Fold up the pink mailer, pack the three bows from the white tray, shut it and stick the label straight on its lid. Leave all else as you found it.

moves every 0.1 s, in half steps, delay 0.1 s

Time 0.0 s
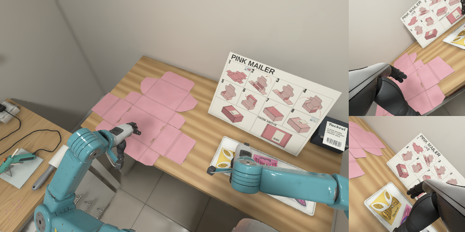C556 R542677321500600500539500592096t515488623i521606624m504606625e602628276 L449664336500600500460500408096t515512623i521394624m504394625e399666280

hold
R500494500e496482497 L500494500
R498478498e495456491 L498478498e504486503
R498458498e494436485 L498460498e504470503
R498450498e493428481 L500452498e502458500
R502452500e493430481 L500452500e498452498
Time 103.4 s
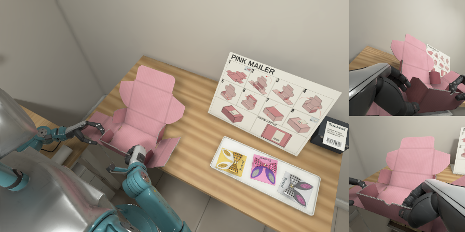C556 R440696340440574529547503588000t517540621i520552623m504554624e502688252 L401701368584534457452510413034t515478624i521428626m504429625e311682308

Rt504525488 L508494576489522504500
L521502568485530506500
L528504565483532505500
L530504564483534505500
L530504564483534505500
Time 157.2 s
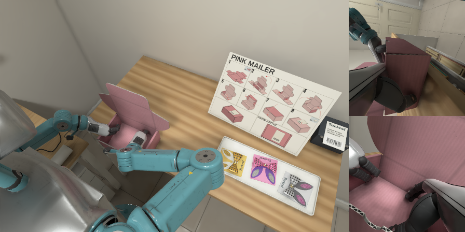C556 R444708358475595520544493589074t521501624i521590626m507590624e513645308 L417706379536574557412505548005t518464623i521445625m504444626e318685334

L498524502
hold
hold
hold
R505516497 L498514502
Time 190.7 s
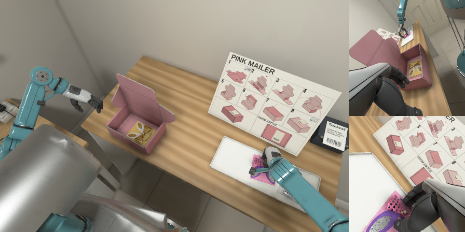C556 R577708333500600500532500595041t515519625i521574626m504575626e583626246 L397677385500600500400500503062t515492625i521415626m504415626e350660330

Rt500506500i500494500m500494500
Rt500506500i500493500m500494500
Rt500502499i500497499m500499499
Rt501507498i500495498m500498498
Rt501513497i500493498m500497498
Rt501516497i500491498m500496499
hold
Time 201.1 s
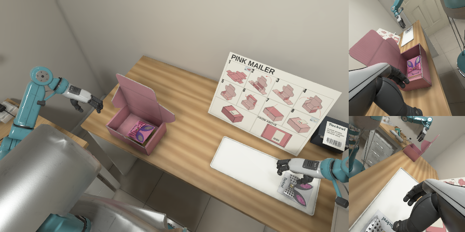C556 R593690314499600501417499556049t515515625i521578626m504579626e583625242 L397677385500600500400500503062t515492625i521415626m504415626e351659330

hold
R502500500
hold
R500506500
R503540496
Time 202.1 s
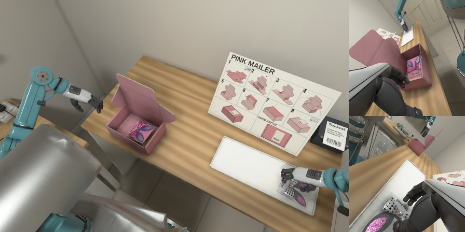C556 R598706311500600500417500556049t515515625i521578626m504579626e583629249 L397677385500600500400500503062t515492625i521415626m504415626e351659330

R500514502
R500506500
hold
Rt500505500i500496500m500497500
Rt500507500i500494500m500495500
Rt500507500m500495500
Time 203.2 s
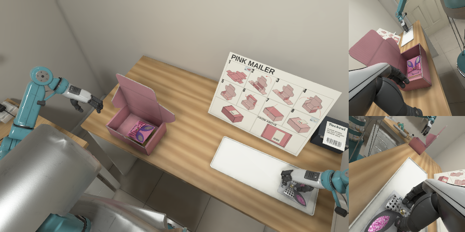C556 R598708311500600500417500556033t515522625i521570626m504570626e583629250 L397677385500600500400500503062t515492625i521415626m504415626e351659330

Rt501511498i500493498m500498499
Rt501517497i500490498m500498499
Rt501517496m500497498
Ri499489497m500496498
hold
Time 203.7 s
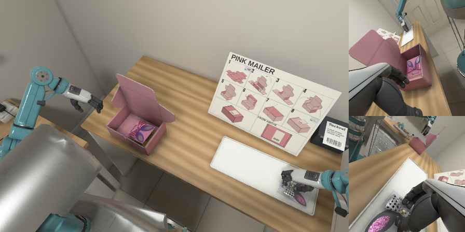C556 R598708311500600500417500556031t515523624i521569626m504570625e583629250 L397677385500600500400500503062t515492625i521415626m504415626e351659330

hold
R500472500m500496499
R498444502
R483438505
R462448510
R436462520
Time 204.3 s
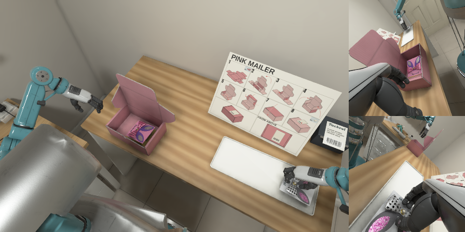C556 R597699312500600500417500556031t514523624i521569626m504570625e583627246 L397677385500600500400500503062t515492625i521415626m504415626e351659330

R415474527
R402482531
R398484532500498500500
R396484532
R394484531500498502500
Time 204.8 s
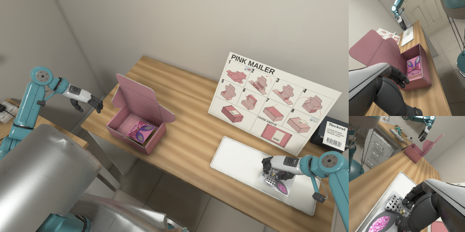C556 R572691320501600500417501556031t514523624i521569626m504570625e583625242 L397677385500600500400500503062t515492625i521415626m504415626e351659330

R396486530
R396486530e503496531
R396484530500498502500e501492543
R396482532
R396484532
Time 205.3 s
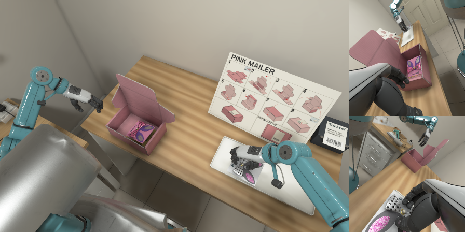C556 R544687328500600499416501555031t514523624i521569626m504570625e583624252 L397677385500600500400500503062t515492625i521415626m504415626e351659330

R396486532502498500500
R396484532
R396484532e483486582
R396484530500498502500
R396484530t503515497
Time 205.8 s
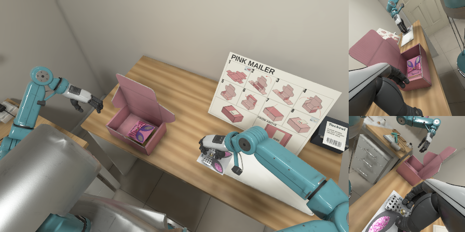C556 R516683336501600500416501554031t514523624i521569626m504570625e580622272 L397677385500600500400500503062t515492625i521415626m504415626e351659330

R396484532
R396484532
R399488536e443486592
R400490541502498500500e437486587
R405496547e432494582
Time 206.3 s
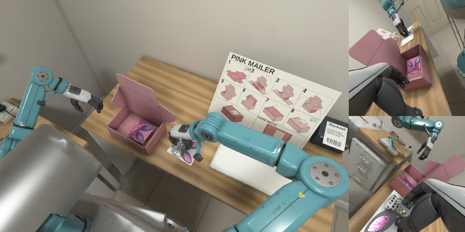C556 R491680344500600499415501553031t515523625i521569626m504569625e570619292 L397677385500600500400500503062t515492625i521415626m504415626e351659330

R408500552e425500577
R414504557e422504568
R418504558
R425506553
R431508550
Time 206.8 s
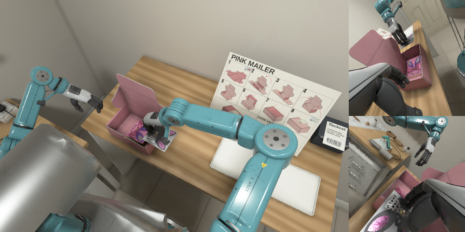C556 R467680358500600500415501552031t515523625i521569626m504569625e550619312 L397677385500600500400500503062t515492625i521415626m504415626e351659330

R434506546
R436506546
R436506546e424508528
R440506543e427506523
R463502526t501515496
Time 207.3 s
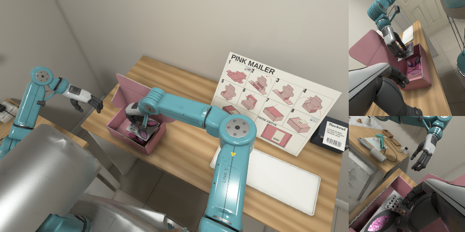C556 R447682372500600500415500552031t515523625i521569626m504569625e526623322 L397677385500600500400500503062t515492625i521415626m504415626e351659330

R488500510
R502500502
hold
hold
hold
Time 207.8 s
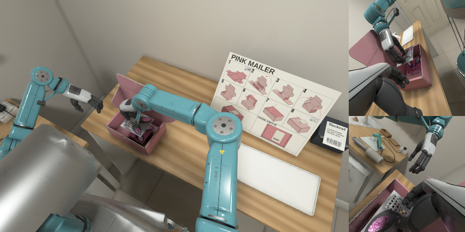C556 R444682374500600500415500552031t515523624i521569626m504569625e524623323 L397677385500600500400500503062t515492625i521415626m504415626e351659330

R497540504
R495578507
R495578507
R497550504
R498534500
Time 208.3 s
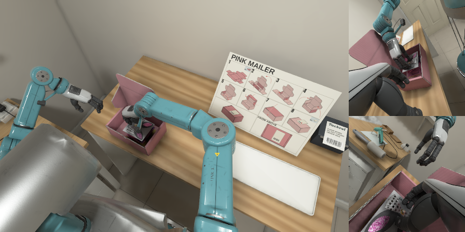C556 R443695376500600500415500552031t515523624i521569626m504569625e521631323 L397677385500600500400500503062t515492625i521415626m504415626e351659330

R500530500t501511498i500492498m500497499
R500518500t500504500i500497500m500499500
Rt500499500i500501500m500501500
Rt500499500m500502500
Rt500499500i500502500m500502500
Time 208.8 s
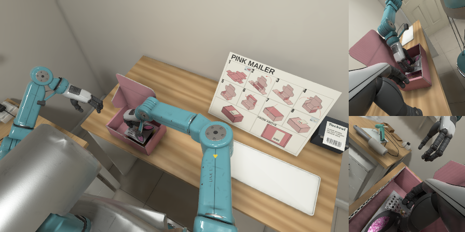C556 R443700375500600500415500552034t515521625i521570626m504570625e520635323 L397677385500600500400500503062t515492625i521415626m504415626e351659330

Rt500498500i500502500m500503500
Rt500495500i500507500m500506500
Rt500493500i500508500m500507500
Rt500495500
hold
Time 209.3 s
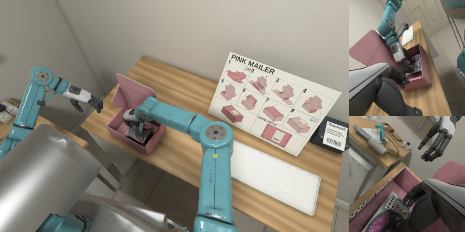C556 R443700376500600500415500552046t515516625i521577626m504577625e520635323 L397677385500600500400500503062t515492625i521415626m504415626e351659330

hold
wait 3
R503468494e510472502
R510434487
R525418474
R538422464498502502500 L507502495
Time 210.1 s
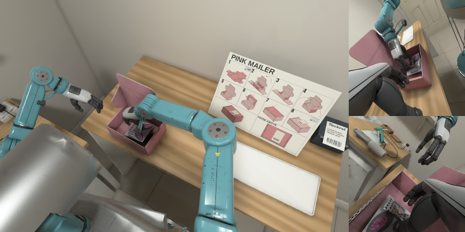C556 R445691374500600501415500552049t514515625i521579626m504579625e526627322 L397677385500600500400500503062t515492625i521415626m504415626e351659330

R547438463497508506500 L540506478500496500500
R548456465494512511500e569472475 L574510457500492500500
R549476472491520519500 L591514450500490500500
R550492478490524523500 L591516454500488500500
R550500480490526525500 L580520468498482498500
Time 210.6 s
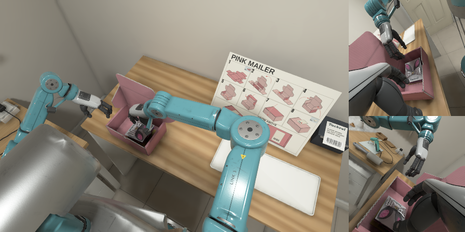C556 R456678365489599497422493562049t514515625i521579626m504579625e545622315 L413680376499600500400499497062t515492625i521415626m504415626e354666328

R548502479490528527500 L567524489500476498500
R548500479490528527500 L551532508500470500500
R548500479490528525500 L539534523500466500500
R548500479490528525500 L524534524502464500500
R548502479490526525500 L515532521504462501500
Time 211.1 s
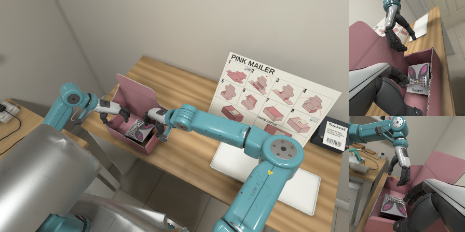C556 R467678360468594495441484579049t514515625i521579626m504579625e558627305 L427686376500600500403500474062t515492625i521415626m504415626e360671327

R548502477490526525500e548520443 L506528515506462501500
R548502477490528527500e544520440 L498526510506462501500
R546502477490528527500 L495526507506462501500
R546502479490528525500 L495530507506464501500
R545504485490528525500 L495546507506470501500
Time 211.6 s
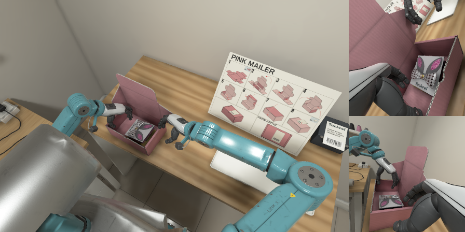C556 R480678353443582499470481593049t514515625i521579626m504579625e573634285 L428695380498600504420501440062t515492625i521415626m504415626e361678320

R544504491490526525500 L497562508504480501500
R542506503490526525500 L497560506502490500500
R540508515490528525500 L497548504
R539510524492528525500 L498532502
R538510530492528525500 L500522500
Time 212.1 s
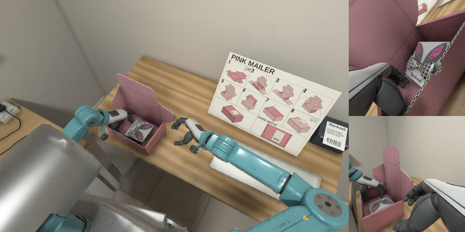C556 R491679354427567508499486599049t514515625i521579626m504579625e577641273 L427708381497600506429502430062t515492625i521415626m504415626e362682315

R535510536490528527500 L500520500
R534510538490528527500 L498524500t501499500
R532510540492528525500 L498526500t501498500
R530512541492528525500 Lt501497500
R525512545490528525500
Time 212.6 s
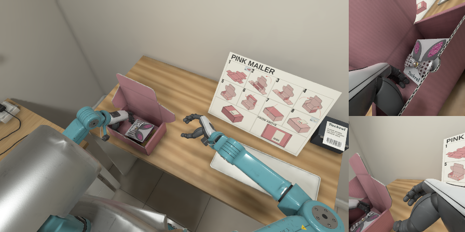C556 R500680364416550524526497597049t514515625i521579626m504579625e575651270 L428709382496600506429501430065t514495624i521415625m504415626e362682315

R523510548490528525500 Lt502496501
R516508551490528525500 Lt502495501
R505508554490528523500 Lt502494501
R481506552493522519500
R458504546496516512500e448552532 Lt502493501
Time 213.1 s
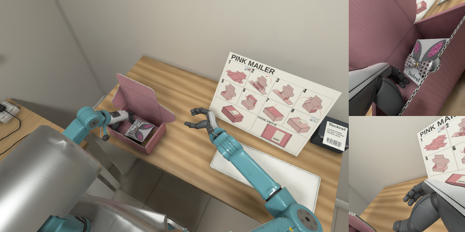C556 R504682376415535539546513588049t514515625i521579626m504579625e569661272 L428709382496600506429501430064t514494624i521415625m504415626e362682315

R443498525502508502500e451546525
R439494498509504497500e458542507
R447490475513502492500e470540485 Lt502492501
R457488463516500490500e476538472
R457490463518500491500e474540472
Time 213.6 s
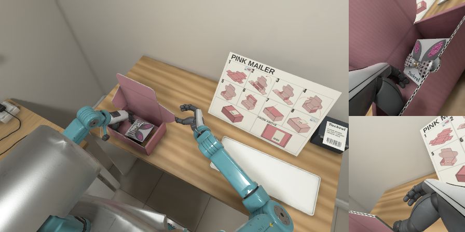C556 R490680378418531548552509585049t514515625i521579626m504579625e556675274 L427709382496600505429501430064t515494625i521415625m504415626e362682315

R450494470515500492500t501499499e467538480 Lt502496500
R444500485505500497500e462530500 Lt501493500i500504500m500502499
R439500500493498503500t502496500e458522520 Lt501488500i500507500m500503499
R437502514489498506500e458516536 Lt501484499i500510499m500504499
R439502525489498508500t502498501i500498499m500498500 Lt501486500i500508500
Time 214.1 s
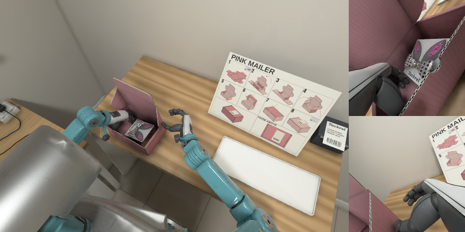C556 R479679373419531549553502585046t514518623i521579626m504579625e549681273 L428709382496600506429501430063t514494624i521415625m504417625e362682315

R449502526491500505500t502502500i500496499m500499500 Lt501488500i500504500m500501500
R463502526t501511499i500493499m500497500 Lt501491500i500499500m500498500
R476502522t502521496i499487498m500494499 Lt501493500i500498500
R483504517 Lt501494500i500497500m500497500
R488504514500500500500t501510498i500493499m500495499 Lt501495500i500496500
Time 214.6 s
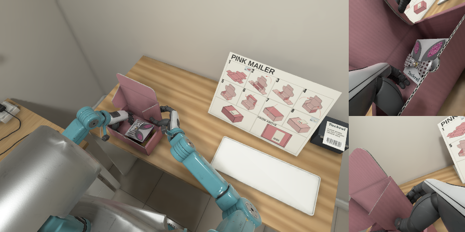C556 R468679378417531547552509585029t516528622i521569624m504574625e539683282 L427709382496600505429501430059t514493624i521420625m504417625e362682315

R490504515t499504500i500496500m500496500 Lt501496500
R492502515t499503500i500495500m500496500
R492502515t499505500i500494499m500496500 Lt501497501i500496501m500499501
R492502515t501507499i500493499m500496500
R493504515t501508498i500493498m500496499
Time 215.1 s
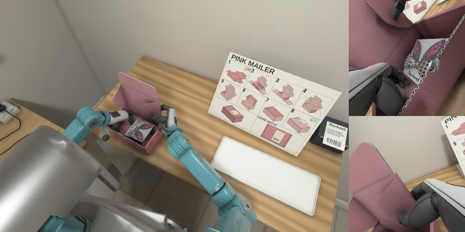C556 R466679381417531547552509585017t515534622i521564624m504568624e537683284 L427709382496600506429501430061t514494624i521420625m504416625e362682315

R496504513t501509498i500493498m500495499 Lt501497500i500495500
R496502510t501508498i500493498m500495499
R497502508t501508498
R499502508t501509497i500492498m500496499
R498502510t501510496i499490497m500496499 Li501497500
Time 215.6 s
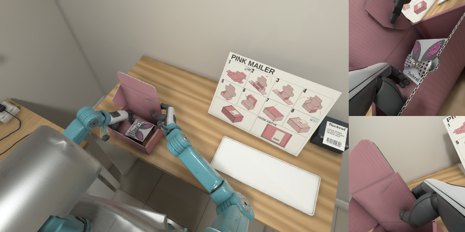C556 R465680383417531547552509585006t516540621i521559623m504562623e536683285 L427709382496600506429501430062t514494624i520418625m504415626e362682315

Rt501512496i499489497m500496499
R497502508t502514495i499489496m500496499
R497504508t502515495i500488496m500495499
R497504508t502517493i500487495m500494498
Rt503518493i500485495
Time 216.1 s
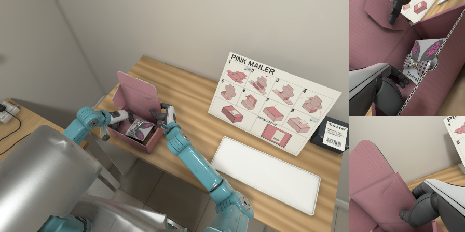C556 R465679384417531547552509585004t516540622i521558624m504560624e536683286 L427709382496600506429501430063t514494624i521416625m504415626e362682315

Rt503519492i499484494m500493497
Rt503520491m500492497
Rt502516494i498487495m500494498
R500502498500496500500t501506498i500496498m500498499
R505502493500492500500t500500499i501500500m500501500
R517502483t500499500i501501500m500501500
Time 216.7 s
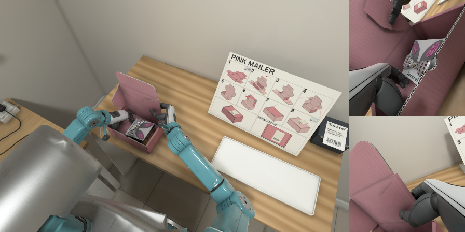C556 R465679383416530545550508586006t516539622i522559624m504561624e537682286 L427709382496600506429501430063t514494624i521416625m504415626e362682315

R532500475498496500500t500501500i500499500m500499500e544488479
R547502471t500501500i500499500m500499500e553484470
R555502472t500498500i500502500m500502499e554484464
R568502467t500488500i500510499m501510499e562482453
R579498460t500480501i500519499m501517499e571472447
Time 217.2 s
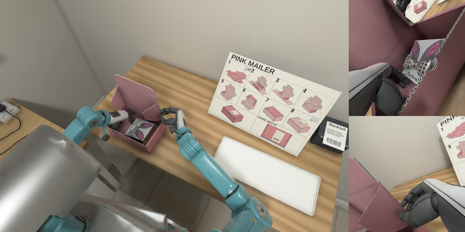C556 R478679375416531544548509587014t515535623i522563625m504565624e551678277 L427709382496600506429501430063t514494624i521416625m504415626e362682315

R575486462497500493500t500478502i499519501m500518501e570458455
R559466471496500487500t500495501i499502501m500500501e562446478
R532438487491498478500
R509418497489498470500t500505500
R495404503487498466500 L496524497
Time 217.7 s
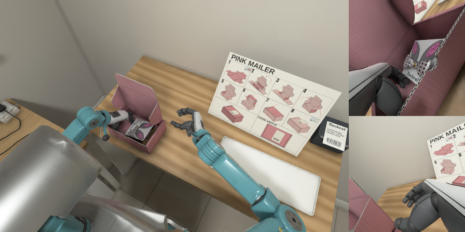C556 R491668368421545542549506587035t515522624i521572625m504572625e565664276 L428709382496600506429501430063t514494624i521416625m504415626e362682315

R491402507485498465500
R486406512487496468500e488420589
R477412517489496470500
R465424527491498478500
R453432539496500487500
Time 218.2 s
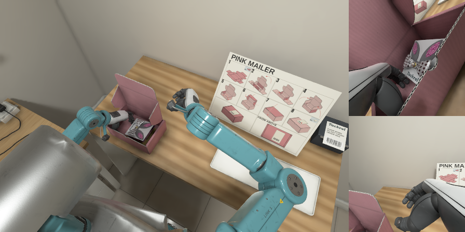C556 R487646370435568535548502588034t515523624i521571625m504571625e563648294 L427709382496600506429501430063t514493624i521416625m504415626e362682315

R444442548
R443452550
R462472532
R486490514500500500500
hold
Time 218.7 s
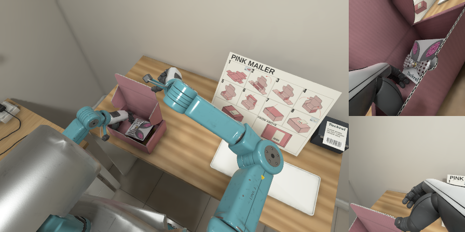C556 R476634380438571533548501588034t515523624i521571625m504571625e549638311 L427709382496600506429501430063t514493624i521415625m504415626e362682315

hold
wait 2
R499502506
R501504508
hold
hold
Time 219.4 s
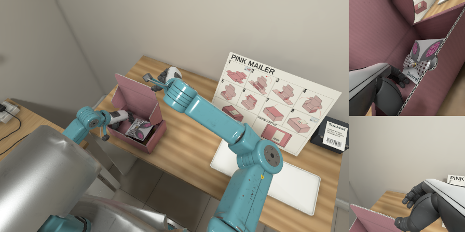C556 R476634380438571534548501588034t515523624i521571625m504571625e548638311 L427709382496600506429501430063t514493624i521415625m504415626e362682315

hold
R473524502507500495500
R449546504513500492500e474522510
R446550509e472522510
R463540514504500499500
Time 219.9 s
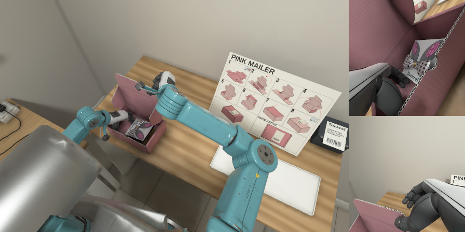C556 R468641381440571538548494587034t515523624i521571625m504571625e544641312 L427709382496600506429501430063t514493624i521415625m504415626e362682315

R482524513
hold
hold
Rt500502500i500497500m500497500
Rt500504500i500495500m500495500
Ri500495500
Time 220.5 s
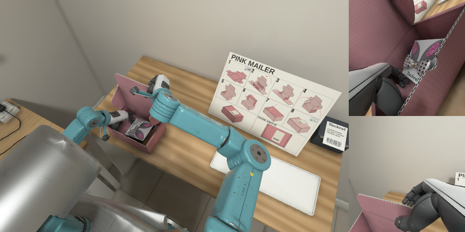C556 R466644382440570538548493587030t516524624i521569625m504569625e542643313 L427709382496600506429501430063t514493624i521415625m504415626e362682315

Rt500504500i500495500m500495500
Rt500504500i500495500m500495500
Rt500504500i500495500m500495500
Rt499504500i500494500m500495500
Rt499504500i500494500m500495500
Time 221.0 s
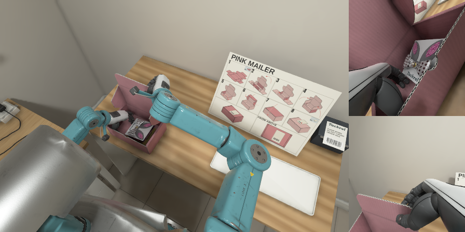C556 R466644382440570538548493587018t516529624i521562626m504562625e542643313 L427709382496600506429501430063t514493624i521415625m504415626e362682315

Rt500504500i500494500m500495500
Rt500505500i500494500m500495500
Rt500505500i500494500m500495500
Rt500505500i500495500m500495500
Rt500505500m500495500
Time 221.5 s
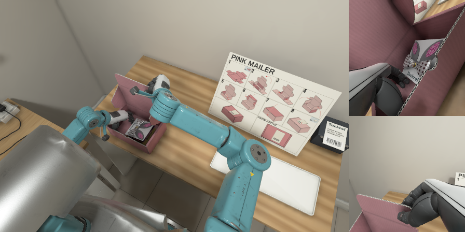C556 R466644382440570538548493587003t515536624i521553626m504554625e542643313 L427709382496600506429501430063t514493624i521415625m504415626e362682315

R498502502t500505500
Rt501507497i499493497m500498498
Rt502520491i498484493m500494496
Rt504531484i498477488m501490494
Rt505534482i499476487m501490494
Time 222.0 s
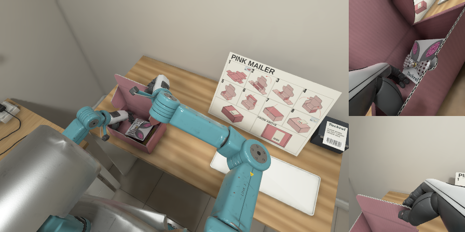C556 R466644382440570538548493587000t515539624i518551625m504551625e542643313 L427709382496600506429501430063t514493624i521415625m504415626e362682315

R502502502502500498500t505533483i501475487m501490494
R498502498513500492500
R493502493527500486500
R492504489531500483500i498476487
R490506486533500481500
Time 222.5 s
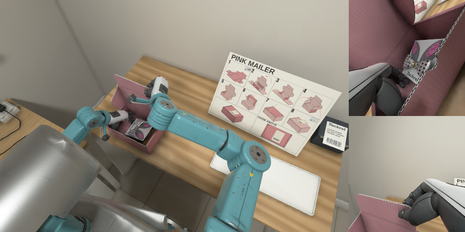C556 R465644381446568550547476585000t516539624i521551626m506551624e543645312 L427709382496600506429501430063t514493624i521415625m504415626e362682315

R490508486533500481500e503512494
R490510486533500481500
R488512486533500481500
R487514482534500479500
R487518482534500479500t502531484i497473486m499491495
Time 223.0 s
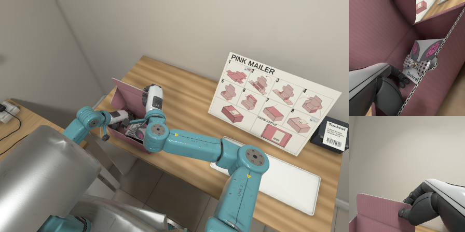C556 R463645377458558570540443571000t517540623i521552626m506550624e543650310 L427709382496600506429501430063t514493624i521415625m504415626e362682315

R487522482533500481500e497520491
R487524482533500481500e497518493
R488528484532500479500
R490530488532500479500
R489534490532500479500
